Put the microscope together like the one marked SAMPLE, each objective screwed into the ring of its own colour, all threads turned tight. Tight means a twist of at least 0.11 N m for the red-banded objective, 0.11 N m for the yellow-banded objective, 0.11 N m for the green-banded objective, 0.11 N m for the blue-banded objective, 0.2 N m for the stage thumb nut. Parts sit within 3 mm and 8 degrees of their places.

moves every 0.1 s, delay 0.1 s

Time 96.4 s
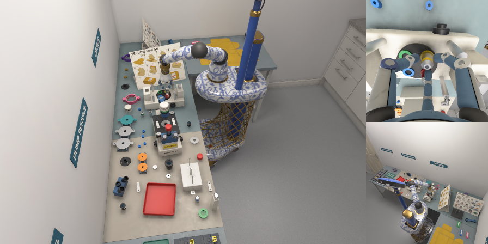C548 R469796593499600500594501466035t500474646i522511646m479515646e524690551

Ri501503501m499498500
hold
Ri502503501
Ri502503501
R501498500t500499500i503504501m499501500
R501487500i503504501e506496499
R499474499500498500500i504504500
R493468492500488500500i501500500
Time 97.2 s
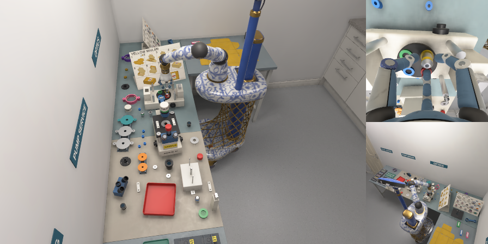C548 R469792593499600500594501467038t500473647i524515647m477513646e527688551

R486469485500476500500
R482478481500465499500i499498500
R481488479500458499500
R481495480499455500500e494496508
R482497481499454500500
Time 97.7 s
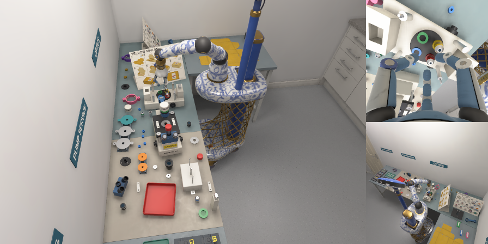C548 R462780585500600500599500515039t500473647i524514647m477514646e529683555

R484499482499454500500
R485500483499454501500
R485500484499454501500
R485500484500454500500
R486501485500454500500e490502506
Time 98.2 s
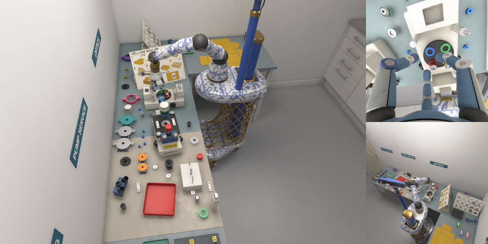C548 R453780576500600500552500586038t500473647i524514647m477514646e524681560

R487502485499454500500e491502506
R487502485499454500500e490502507
R486502486499455500500e489503508
R486503486499454500500e489504507
R486504485499453501500
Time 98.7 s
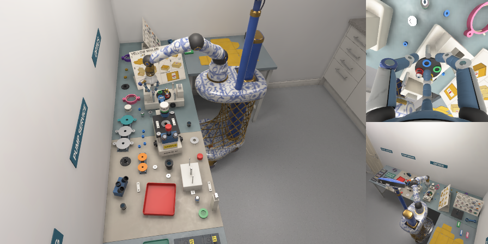C548 R445781567500600500468500595038t500473647i524514647m477514646e519683563

R487504485499454501500
R487505485500454500500
R486506485500454500500
R485507484499454500500
R485509484499455500500
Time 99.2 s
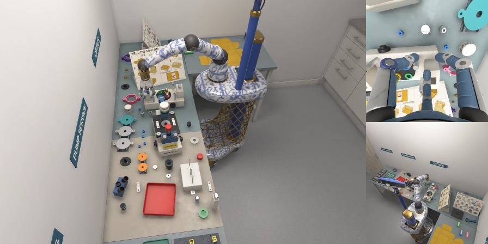C548 R438783559500600500407500536038t500473647i524514647m477514646e512687567

R485511484499455500500
R485515483499453500500
R486520484499454500500e484523500
R488526486499463501500
R490531489500471501500
